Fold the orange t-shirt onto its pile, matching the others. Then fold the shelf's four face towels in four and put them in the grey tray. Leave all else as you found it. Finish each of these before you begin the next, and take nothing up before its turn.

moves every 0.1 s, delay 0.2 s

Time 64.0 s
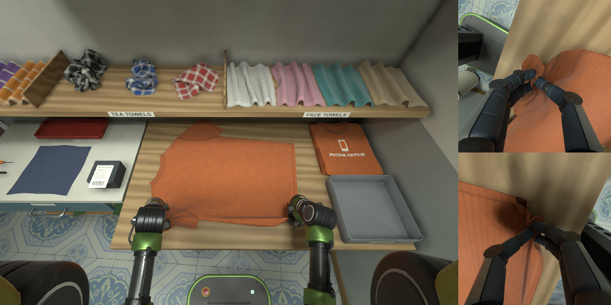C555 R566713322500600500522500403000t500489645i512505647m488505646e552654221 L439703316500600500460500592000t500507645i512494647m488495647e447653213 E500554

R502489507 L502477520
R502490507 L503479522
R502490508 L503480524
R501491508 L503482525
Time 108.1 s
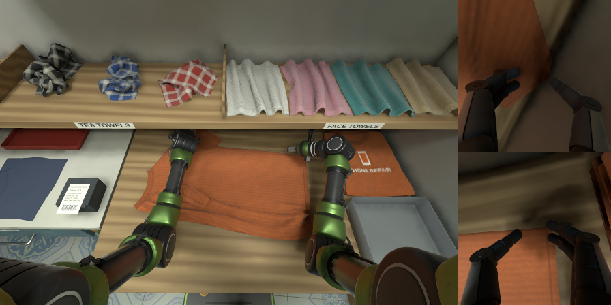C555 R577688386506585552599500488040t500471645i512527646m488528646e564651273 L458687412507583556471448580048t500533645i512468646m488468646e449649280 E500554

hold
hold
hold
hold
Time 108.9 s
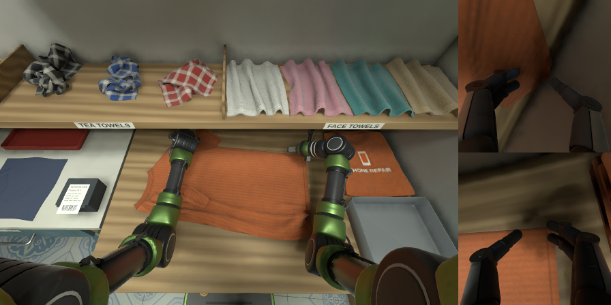C554 R578688386506586551599500488040t500471645i512527646m488528646e565651274 L458687412506584554471449581048t500533645i512468646m488468646e449648281 E500554

R499503499486500502500 L500504500485500502500
R500505499483500502500 L500505500482500502500
R500506499482500502500 L499507500479500502500
R500506500481500502500 L500507500478500502500
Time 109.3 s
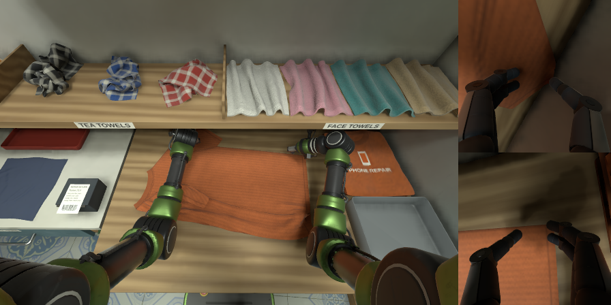C554 R577689385504592539599500488040t500471645i512527646m488528646e566648280 L458688412505591542472461588048t500533645i512468646m488468646e450646287 E500554

R499507500481500502500 L500508501478500502500
R500507500481500502500 L500508500479501503500
R500507500483500502500 L500508500481501502500
R500506500486500502500 L500507500483500502500
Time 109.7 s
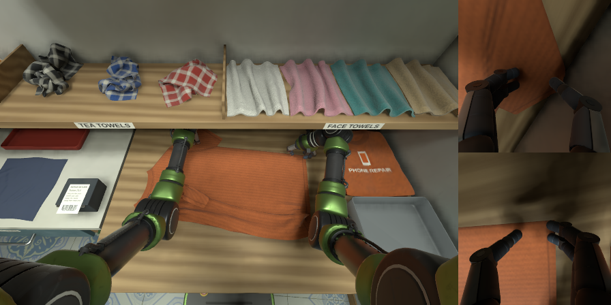C554 R577692385502598519599500488040t500471645i512527646m488528646e569643289 L458692412502598519473482595048t500533645i512468646m488468646e451638298 E500554

R499505500489500501500 L500505500487500502500
R499503499492500501500 L500504500490500501500
hold
R500500499 L499500499497500500500
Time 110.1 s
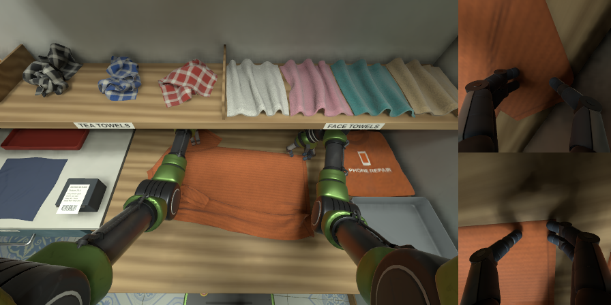C555 R577694385501600505599500488040t500471645i512527646m488528646e570638296 L458694412500600503474497596048t500533645i512468646m488468646e452631307 E500554

hold
hold
hold
hold
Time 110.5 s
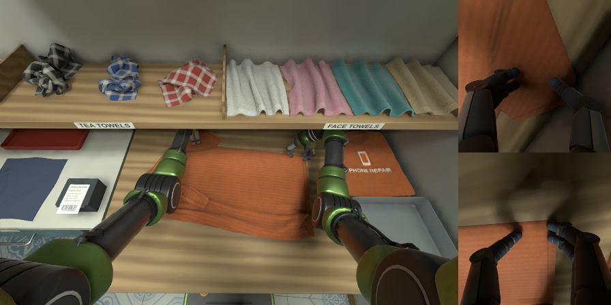C555 R577695385500600503599500488040t500471645i512527646m488528646e570638297 L458694412500600500474500596048t500533645i512468646m488468646e452629309 E500554

hold
L500500499
R499500499 L500501498
R499502499 L500502498
R499503499 L499503498
R499503499 L499503499
R499503499m500500501 L499503499
Lm500500501
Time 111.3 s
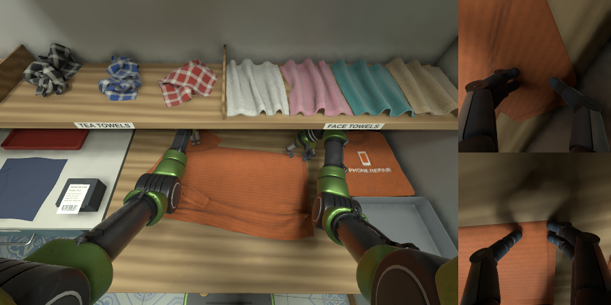C555 R577695385500600503599500488040t500471645i512527646m488528646e571638298 L458695412500600500474500596047t500533645i512468646m488468646e452629309 E500554

hold
Li500500501
Lt500500501
hold
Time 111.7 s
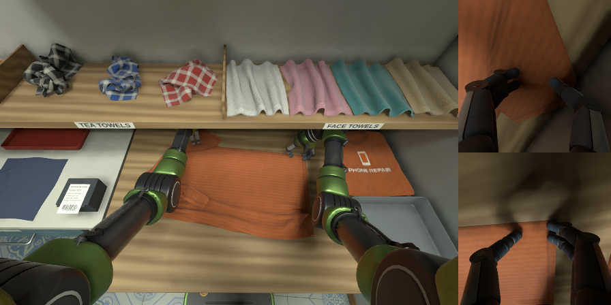C554 R577695386501600503599500488040t500471645i512527646m488528646e570638299 L458695412500600500474500596047t500532646i512468647m488468647e452629310 E500554

Rt500500501
hold
Lt500501500
Rm500500501
R499503499t500506500i500495500m500495501 L500503498t500494500i500505500m500505500
R498502499m500495500 L500502497
R497502499t500506500m500495500 L500502495i500505500m500505500
R496502499t500506500i500495500m500495500 L500502495t500494500i500506500m500505500
R496502499t500506500i500495500m500495500 L501502494t500494500m500505500
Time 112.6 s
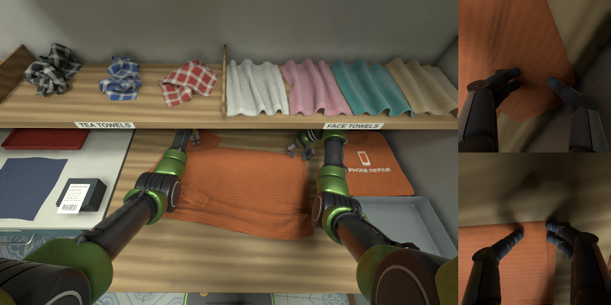C554 R577695386500600503599500488032t500475646i512523646m488525647e570637299 L458695412500600500474500596040t500528646i512471647m488471647e452629309 E500554

R496502499t500506499m500495500 L501502494t500494500i500505500m500505500
Rt500506499i500495500m500495500 L501502494t500494500i500506500m500505500
R497502499t500506500i500495500m500496500 L501503494t500494500i500505500m500505500
R497502499i500495500m500496500 L500503494t500494500i500505500m500505500
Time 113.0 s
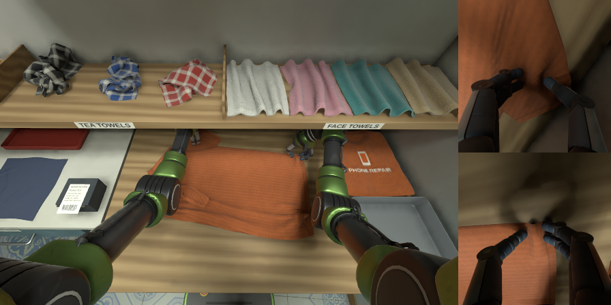C554 R576695386500600503599500488021t500481646i512519646m488520646e570638298 L458695411500600500474500596029t500522646i512476647m488476647e452631308 E500554

R496502499t500505500i500495500m500496500 L500502494t500494500i500505500m500505500
R496502499t500506500i500495500 L500502494t500494500i500505500m500505500
R496502499t500506500i500495500m500497501 L500503495t500494500i500505500m500505500
R496502499t500505500i500495500m500497501 L501503495t500494500i500505500m500505500
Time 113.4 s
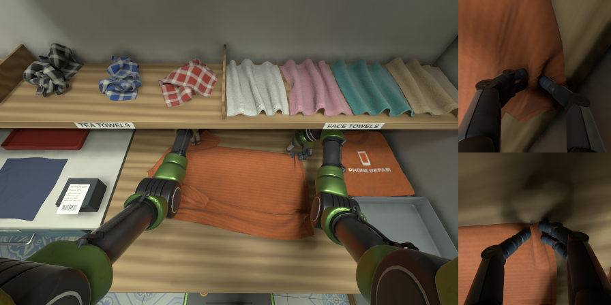C554 R575695386500600503599500488011t500486646i512513647m488515646e570638298 L459695409500600500474500596017t500515646i512481647m488481647e452632306 E500554

R496503499t500506500i500495500m500497501 L501503494t500495500i500505500m500505500
Rt500506500i500495500m500496501 L501503494t500495500i500505500m500505500
Rt500506499i500494499m500495500 L500503494t500495500i500505500m500505500
R499503498t500502499i500493499m500495500 L500503495t500495500i500505500m500505500
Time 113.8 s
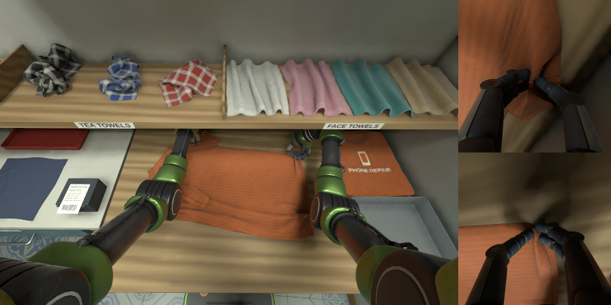C554 R574695386500600503599500488002t500492646i512509647m488513647e569638298 L459695408500600500474500596005t500509646i512487647m488486647e452633305 E500554

R499503498i500492499m500499500 Lt500495500i500505500m500505500
Rt500509496i500493497m500495498 L500503497t500499500i500506500m500506500
Rt500522488i500484491m500485493 L500503497i500507499m500507499
Rt500533479i500475485m500476488 Lt500499499i500508499m500508499
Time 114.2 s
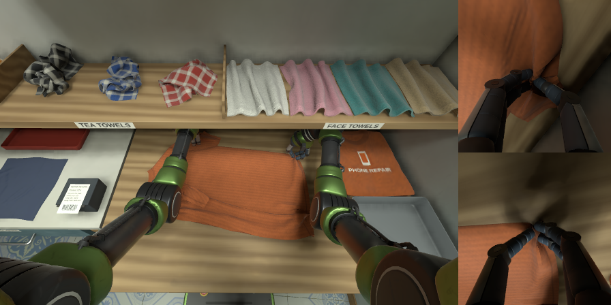C554 R574695386500600503599500488000t500491647i512507648m488511647e569638298 L459695408500600501474499596000t500506647i512490647m488490648e452634305 E500554

Rt500535475i500472483m500474486 Lt500497499i500503499m500503499
Lt500484492i500512494m500512494
Lt500471483i500522488m500522488
Lt500464474i500529483m500529483
hold
Rt500532477
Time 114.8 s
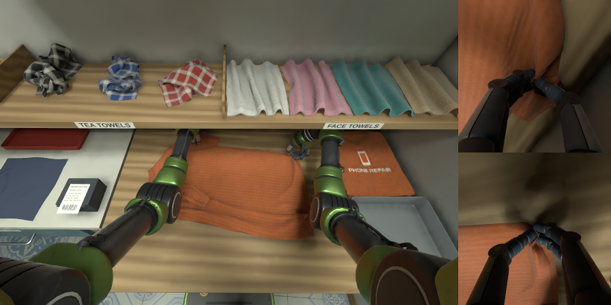C554 R574695386500600503599500488000t500495645i512507647m488508645e569638298 L459695407500600500474500596000t500506646i512494647m488492647e452634304 E500554

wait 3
R500500499502500500500 L499501498501500500500
R500499498505500499500 L499500497503500500500
R500497496509500499500 L498497496507500499500
R500494495512501498500 L498494495509500499500
R499492493516501498500 L498491493513500498500
R499490491520500497500 L498487491515499498500
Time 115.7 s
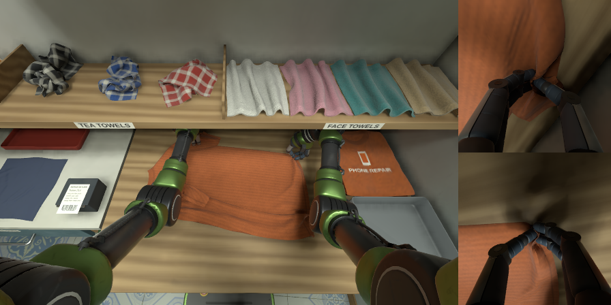C554 R574695385501600509599500488000t500495645i512506647m488508645e568641293 L459694406501600504474496596000t500506646i512494647m488492647e452637300 E500554

R499489489521500497500 L498485488517499498500
R499488487521500497500 L497483486519500498500
R498487485520500498500 L497482482520500498500
R498488484519500498500 L497482479520500498500
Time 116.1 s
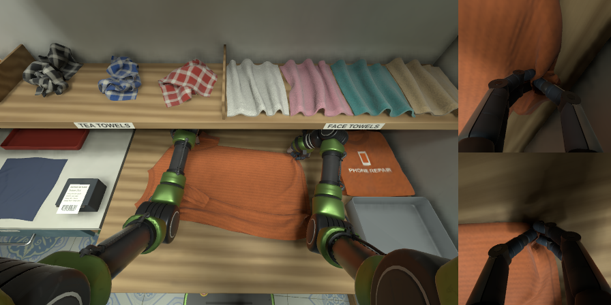C555 R574692383504596529599500488000t500495645i512506647m488508645e565648280 L459691404503598521473481594000t500506646i512494647m488492647e450645288 E500554

R497489482518500498500 L497482477519500498500
R497490481516500498500 L497484476518500498500
R497491481514500498500 L497486475516500498500
R497491481511500498500 L497488475513500498500
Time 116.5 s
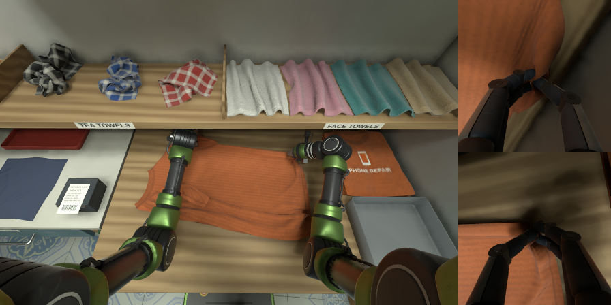C554 R573688379506587548599500488000t500495645i512506647m488508645e562653266 L458685399505591541472462588000t500506646i512494647m488492647e448651273 E500554

R497492481509500499500 L496490474511500498500
R498492481507500499500 L496491474510500498500
R498493481507500499500 L496492473510500499500
R497494480507500499500 L497493473510500499500
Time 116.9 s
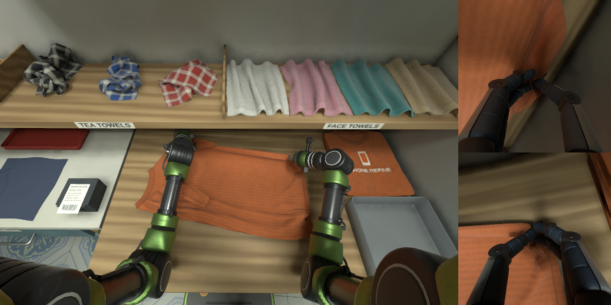C554 R573685374507581559599500488000t500495645i512506647m488508645e559655257 L457681391506584554471450582000t500506646i512494647m488492647e447655260 E500554

R497495479507500499500 L497494472510500499500
R497496480507500499500 L497496472509500499500
R498497480 L497498473508500499500
R497499480504500500500 L497500473506500499500
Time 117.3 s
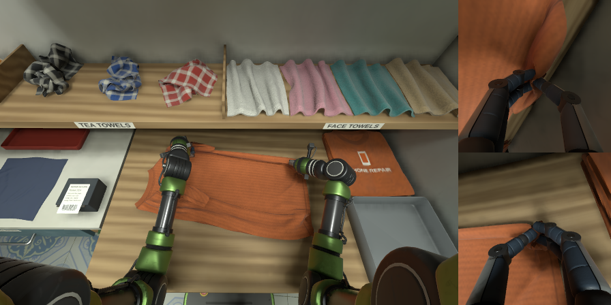C554 R572683368508576565599500488000t500495645i512506647m488508645e556656248 L456679383507578563470442576000t500506646i512494647m488492647e445656248 E500554

R497500480 L496501473
R497502480 L496503473503500500500
R498503480 L496506473
R498504480 L497508474502500500500
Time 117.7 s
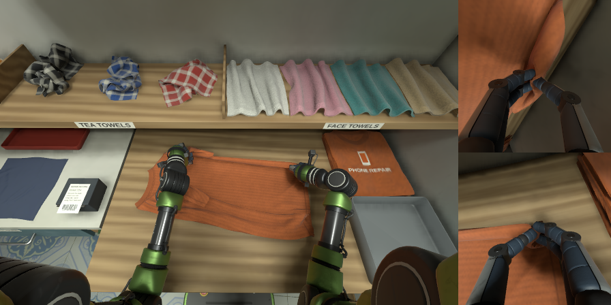C554 R571683362508573568599500488000t500495645i512506647m488508645e554656241 L455679375508573568470437572000t500506646i512494647m488492647e444656238 E500554

R498505481 L497509475
R497506481 L497510476
R497507483499500500500 L497511477
R497508483497500500500 L497512478499500500500
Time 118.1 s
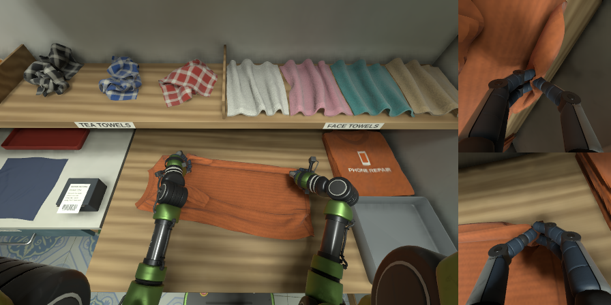C554 R570684356508573568599500488000t500495645i512506647m488508645e551656236 L454681367508572569470436571000t500506646i512494647m488492647e442655230 E500554

R498510485496500500500 L498514480498500500500
R498512485496500500500 L498516481497500500500
R499512487496500500500 L498517484497500500500
R499511489496500500500 L498517486497500501500
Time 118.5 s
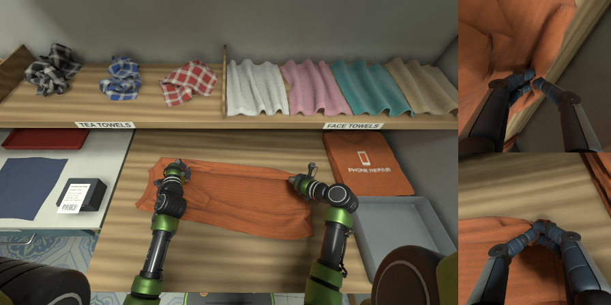C554 R570687351508575566599500488000t500495645i512506647m488508645e550655232 L453685361508573568470437571000t500506646i512494647m488492647e441654224 E500554

R499509492 L498514490
R499507494498500501500 L499510492498500500500
R500505496 L499506495
R500502497499500500500
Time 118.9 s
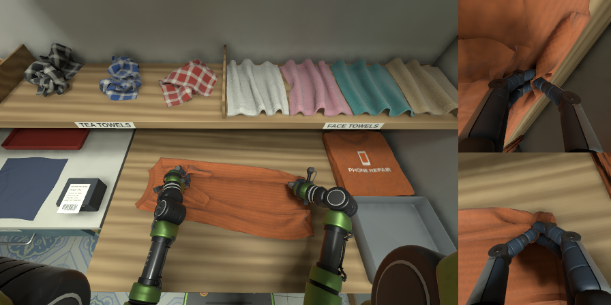C554 R569691348508577563599500488000t500495645i512506647m488508645e549655231 L453691357508575566470439573000t500506646i512494647m488492647e441654222 E500554

L500501498
hold
hold
hold
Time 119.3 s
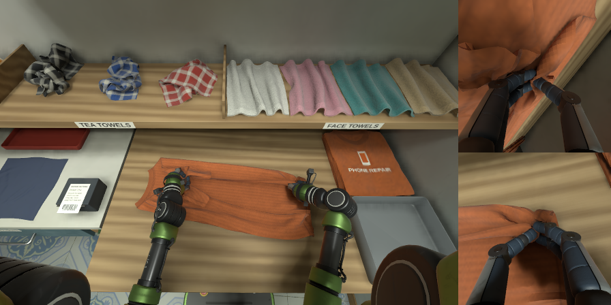C554 R569692347508578562599500488000t500495645i512506647m488508645e549655231 L453692356508575565470439574000t500506646i512494647m488492647e441653221 E500554

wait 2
R501500499t500528480i500477486m500480489 L500498498t500470479i500524486m500525486
R502500499t500509492i500493494m500495496 L499497497t500489491i500507494m500508494
R503500499t500486500i500513500m500512501 L499496496t500513499i500487499m500488499
R503500499t500477502i500520501m500519502 L499494496t500522500i500480500m500481500
R503499499t500475502i500522501m500521502 L500493496t500524502i500478501m500479501
R503498499t500484501i500513501m500512501 L500492497t500515501i500486501m500487501
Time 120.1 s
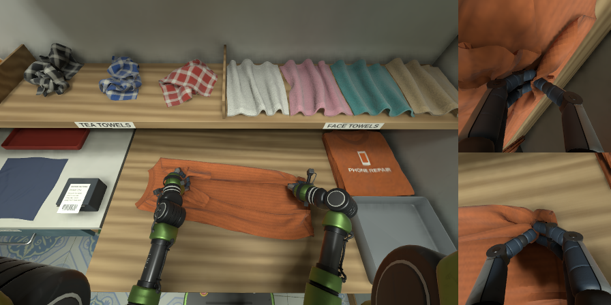C554 R570692347508578562599500488004t500490643i512511645m488512645e549655231 L453691355508575565470439574004t500510644i512489645m488489645e441653220 E500554

R503497499t500495500i500505500m500504500 L500492497t500505500i500492500m500495500
R503495498 L499490496t500499500i500496500m500500501
R502493496t500503500i500498500m500498500 L499489495t500499500i500499500m500501500
R501490494t500507498i500494499m500494499 L499487494i500502500
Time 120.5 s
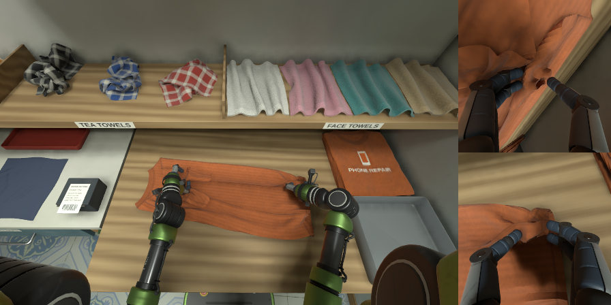C554 R571692347508578562599500488039t500471645i512527647m488527647e549655232 L453689354508575565470439574040t500529645i512472646m488473646e441653219 E500554

R500487492t500501500i500499500m500499500 L499485492
R500484490i500501500m500501500 L499483490
R499481488t500497501 L499480488
R499478487 L499479487
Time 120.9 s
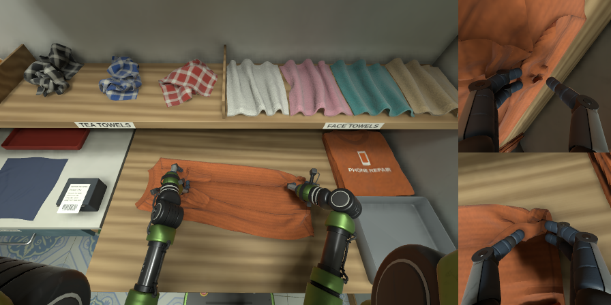C554 R571688345508578562599500488032t500475645i512524646m488524646e548655230 L452685352508575565470439574038t500528645i512473646m488474647e440652217 E500554

R498477486 L498479486
R498477486 L498480485
R498479486 L498481486
R499481488 L498484487
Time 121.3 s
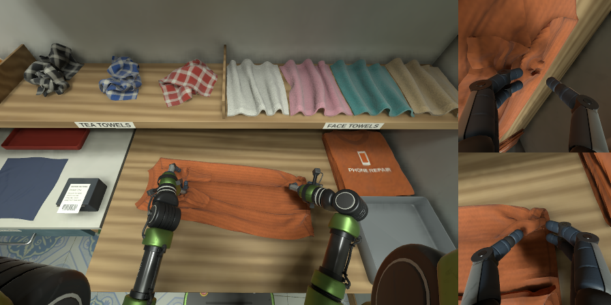C554 R571682341508578562599500488036t500473645i512526646m488526646e547655228 L452678348508575565470439574037t500528645i512473646m488474647e440651213 E500554

R499484489 L499487490
R499488491 L499490492
R499492494
L500496497
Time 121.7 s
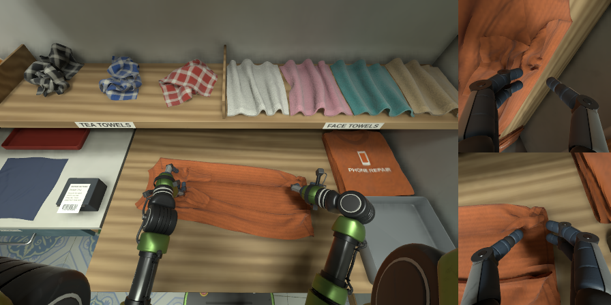C554 R570676338508578562599499488037t500473645i512526646m488526646e545654226 L451673345508575565470439574037t500528645i512473646m488474647e439650210 E500554

hold
L500499499
hold
hold
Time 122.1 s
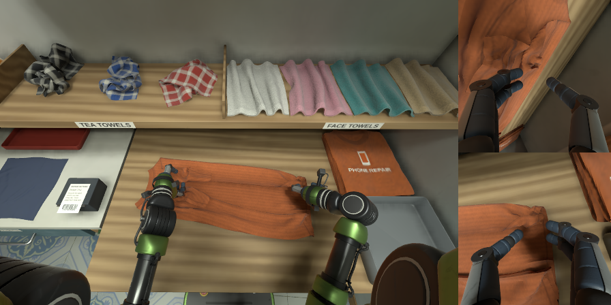C554 R570675337508578562599499488037t500473645i512526646m488526646e545654226 L451672344508575565470439574037t500528645i512473646m488474647e439650210 E500554

R500498500 L500498499
R500493500e500493500 L500493500e500493500
R500485500e500485500 L500485500e500486500
R500477499e500477500 L500476500e500477500
R500470499e500473501 L500469499e500473500
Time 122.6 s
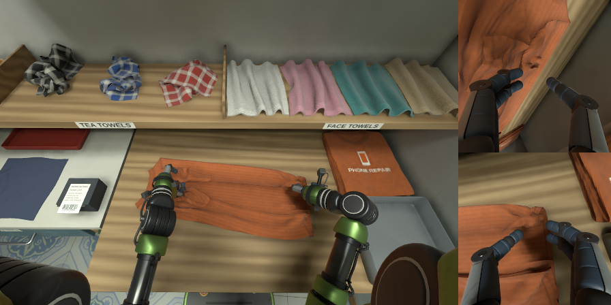C554 R570673337508578562599500488037t500473645i512526646m488526646e545653226 L451671344508575565470439574037t500528645i512473646m488474647e439648210 E500554

R500466499e500472501 L500466499e500472500
R500467499e500472501 L500467499e500472500
R500470499e500472500 L500470500e500472500
R500470499e500472500 L500470500e500472500
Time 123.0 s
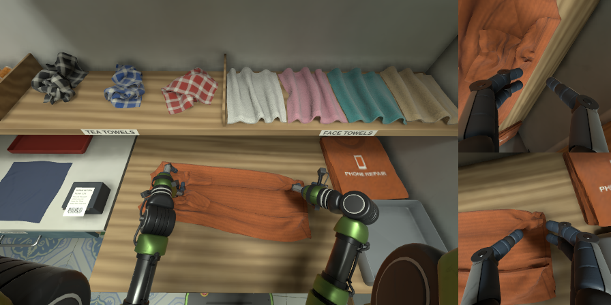C554 R573672336509578562599500487037t500473645i512526646m488526646e547653226 L454670344508575565471439574037t500528645i512473646m488474647e441649210 E500554

R500471500e500472500 L500471500e500472500
R500472500e500472500 L500472499e500472500
R500472500e500472500 L500473499e500472499
R500472499e500472500 L500473499e500472499
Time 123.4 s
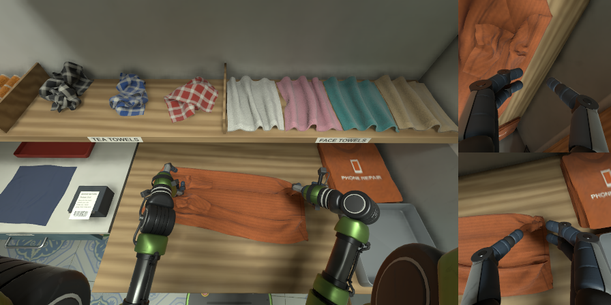C554 R571672336508578562599500488037t500473645i512526646m488526646e546653225 L452669342508575565470439574037t500528645i512473646m488474647e440648208 E500554

R500472499e500472499 L500472499e500472499
R500475499e499472499 L500474499e500472499
R499480499e499473498 L500479499e500473499
R499488499e499481498 Le500481499
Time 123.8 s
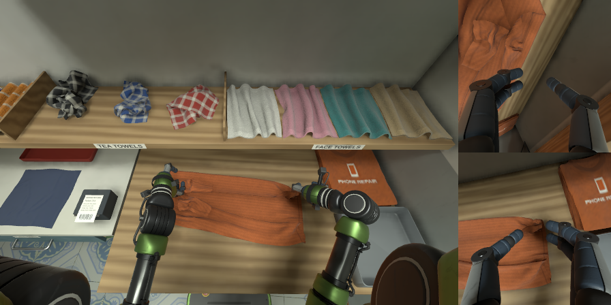C554 R571671336509578562599499486037t500473645i512526646m488526646e544652226 L452668345509575565472439574037t500528645i512473646m488474647e437647211 E500554

hold
hold
R500498500
hold
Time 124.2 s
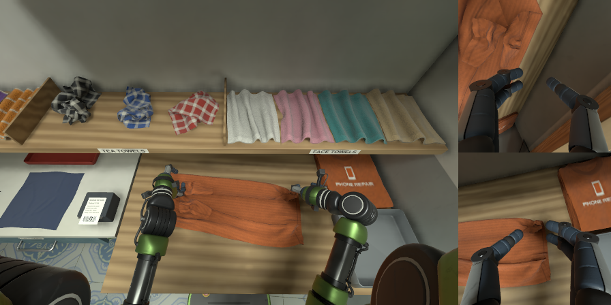C554 R572676336508578562599500487037t500473645i512526646m488526646e546656226 L453674344508575565471439574037t500528645i512473646m488474647e440651210 E500554

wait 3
B500508500
B500521500
B500537500
B500548500
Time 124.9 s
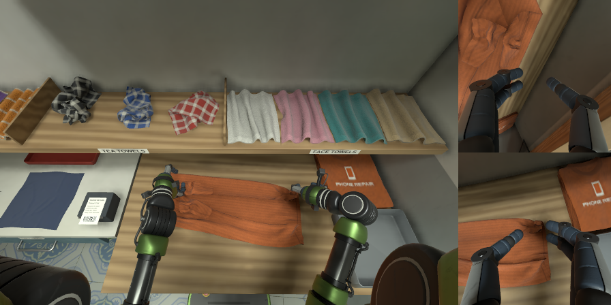C554 R571677337508578562599500487037t500473645i512526646m488526646e543656226 L452674344508575565471439574037t500528645i512473646m488474647e436651210 E500554

B500554500
B500553501
R502500499 B500546501
L505498500 B500533500
